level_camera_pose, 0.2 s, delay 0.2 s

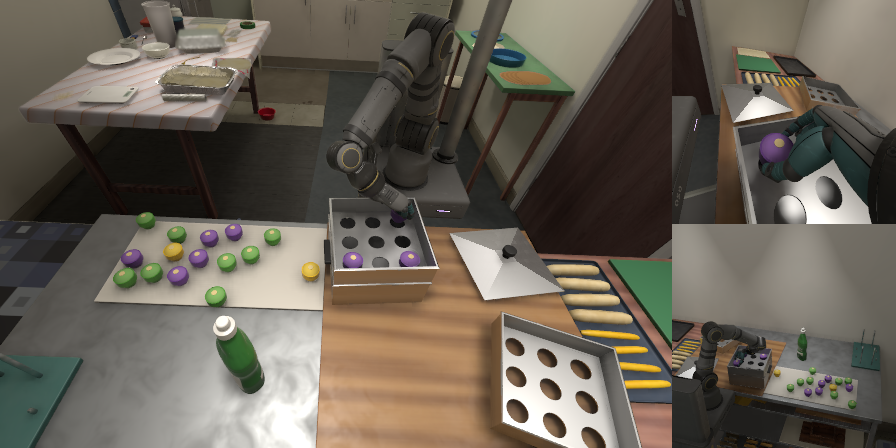R 182 526 544, 34 87 37, 73 0 -68, 27, tips 13 11 104, 12 65 105, 5 37 55. Base. Camera 1554, 3 73 68, 100 -4 0
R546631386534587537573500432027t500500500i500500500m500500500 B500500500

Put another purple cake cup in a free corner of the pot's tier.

R546638386534587537573500432012t500507499i501493499m500500501
